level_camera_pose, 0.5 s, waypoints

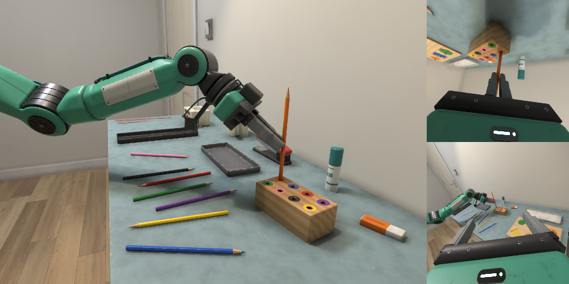R -46 -54 -6, 45 22 87, 88 7 -47, 110. L 117 146 460, 72 63 -29, 37 -1 93, 7. Camera 1050, 0 30 95, 100 0 0
R488487248545522587588507453110 L529537365572563471537499593007

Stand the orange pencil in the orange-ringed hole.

R488486248 L529538365572563471537499593000
